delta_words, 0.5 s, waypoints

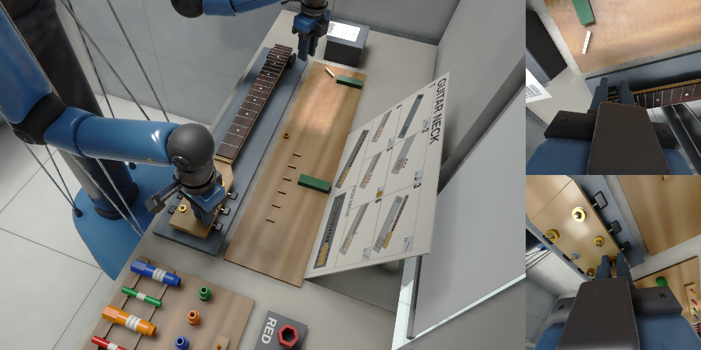R -99 685 376, 0 100 0, 76 0 -65, 15. L 147 653 883, 0 100 0, -72 0 -69, 23. Base. Camera 742, 3 82 57, 100 -3 0

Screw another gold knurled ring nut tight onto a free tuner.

R right 0 cw 68 close 15 L right 0 B500501500
